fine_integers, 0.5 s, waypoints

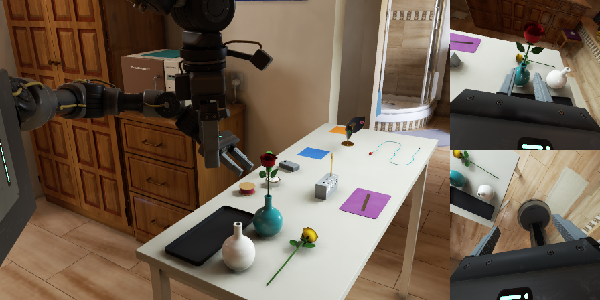R 454 50 386, 0 0 -100, 0 -100 0, 110. L 571 447 169, 60 -64 -48, -73 -69 0, 36. Camera 414 -565 613, 10 93 -36, 99 -12 -3
45413,5026,38629,31408,0,-10,11000,57120,44721,16857,22010,-9459,13087,3585

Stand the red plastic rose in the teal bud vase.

45422,5030,38627,31409,3,-4,11000,56830,45090,17215,21981,-9462,13093,3585
